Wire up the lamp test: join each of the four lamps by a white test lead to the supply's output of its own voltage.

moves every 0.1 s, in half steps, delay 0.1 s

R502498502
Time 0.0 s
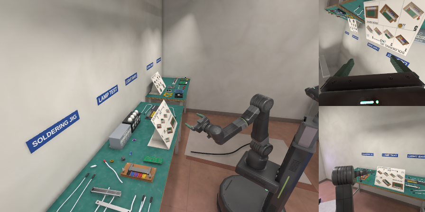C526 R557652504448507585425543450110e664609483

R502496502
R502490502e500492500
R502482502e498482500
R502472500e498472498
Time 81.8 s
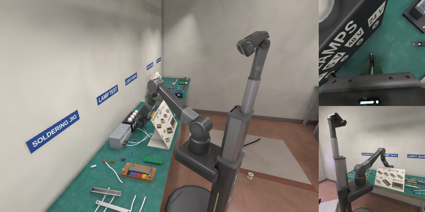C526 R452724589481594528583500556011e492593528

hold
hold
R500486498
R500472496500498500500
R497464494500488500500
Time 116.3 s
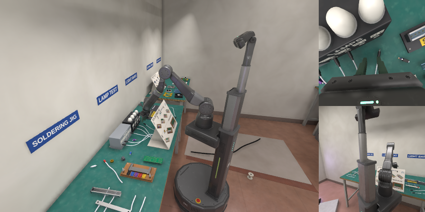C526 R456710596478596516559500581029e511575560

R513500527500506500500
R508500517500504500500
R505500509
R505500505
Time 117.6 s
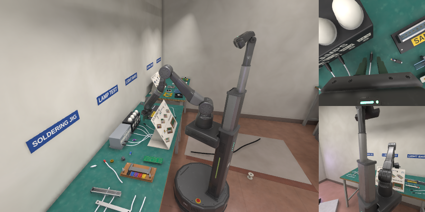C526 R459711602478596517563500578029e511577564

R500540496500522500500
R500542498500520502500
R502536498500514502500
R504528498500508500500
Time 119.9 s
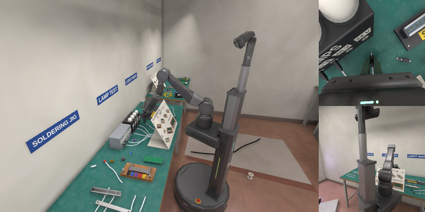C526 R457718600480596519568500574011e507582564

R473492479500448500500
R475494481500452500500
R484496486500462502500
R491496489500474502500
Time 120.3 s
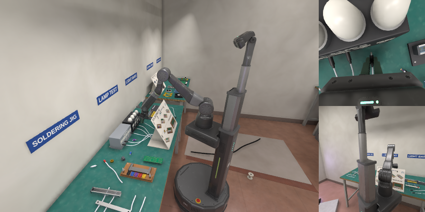C526 R451716596475596511537499593011e507581563

R495496495500486500500
R498498498500492500500
hold
hold
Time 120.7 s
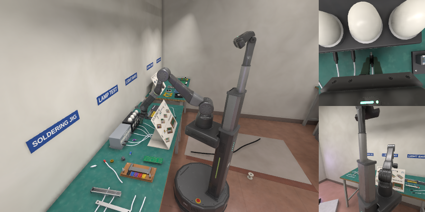C526 R449716594473596507524499597011e507581563

hold
R494496501
R488496503498500500500
R486498504
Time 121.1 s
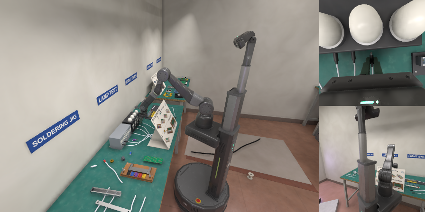C526 R448715594473596507524500597011e507582563

R488498503
R486496504
R484496504
R481496506
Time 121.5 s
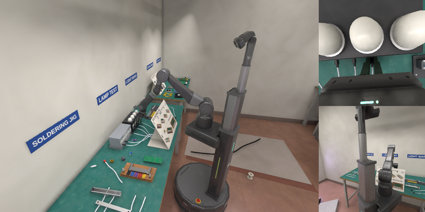C526 R445716595474596506524500597011e506583563

R479496507
R479496507
R483496506
hold
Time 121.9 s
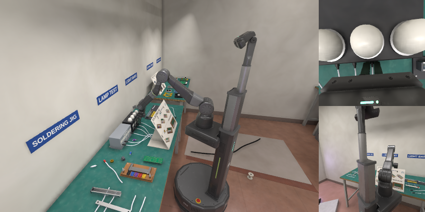C526 R444716595475597506524501597011e505584563

hold
R492496503
R498496502
R502496502
R504496500
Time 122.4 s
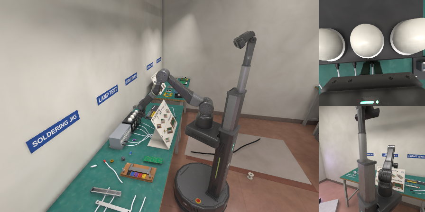C526 R444716595474596506524500597011e506584563

R506496499
hold
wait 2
R504496500
hold
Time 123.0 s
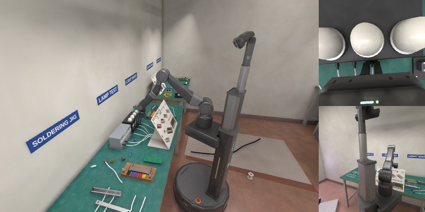C526 R444716595473596506524500597011e506583563

R502496500500500500516
hold
hold
hold
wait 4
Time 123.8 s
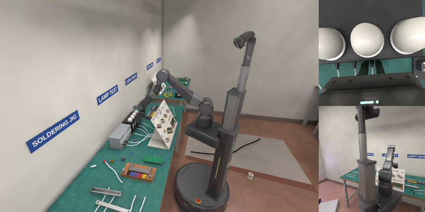C526 R444715595473596506524500597026e506583563

R504496500
R506484499
R508466499500498500506
R514446500500496500500
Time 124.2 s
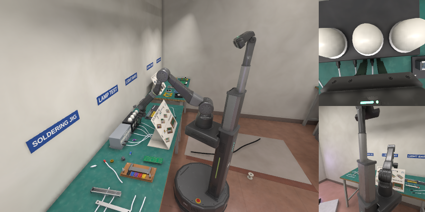C526 R445713595473596506524500597033e507582563

R523436503502494498500
R536428512501484496500
R549424518501472494500
R556428527501462494500
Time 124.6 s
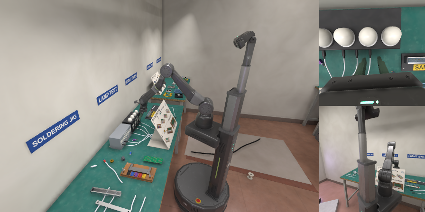C526 R450699596475597505515499599033e514573563

R555436535501456492500
R546454545501450492500
R535474552501444492500
R525490557499438492500
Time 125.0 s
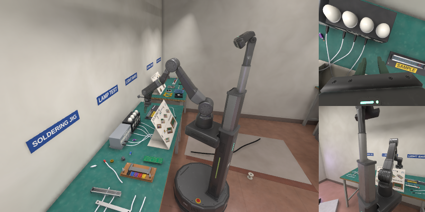C526 R460688605479598498481498598033e525564567

R524496561499436492500
R522498564498434496500
R524498561496436499500
R527502557496438499500
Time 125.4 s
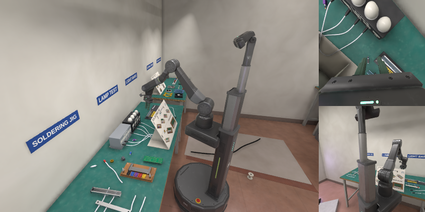C526 R465687618487598488438501578033e525567577

R535506552496442499500
R544510545496446500500
R551512538494452503500
R560516531494456503500
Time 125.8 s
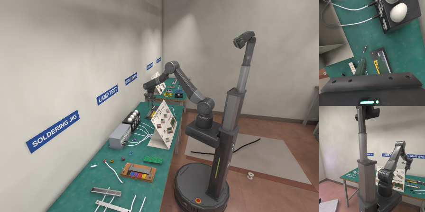C526 R474689630494598479409504542033e526573589

R569522524494460503500
R581528516496466502500
R590530509496472502500
R597534502496476502500
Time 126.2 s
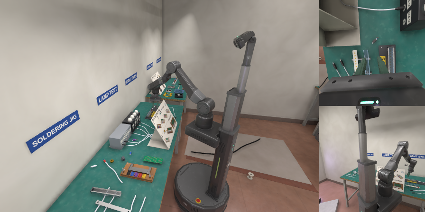C526 R488694634498597475402503520033e529573593

R602536497496478502500
R604538495496478500500
R604538495496480500500
R598536496496482502500
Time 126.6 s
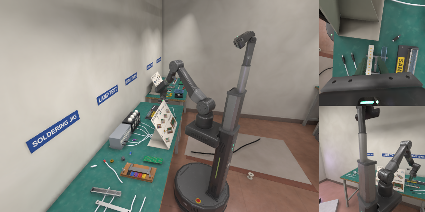C526 R510702633501596472400502503033e536572599

R588530497496484502500
R570524495498486500500
R552518495498490500500
R534512498498494500500
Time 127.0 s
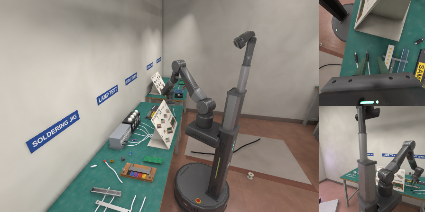C526 R527709633503595470400500492033e541573605

R522508499500496500500
R512504499
R506500497500498500500
hold
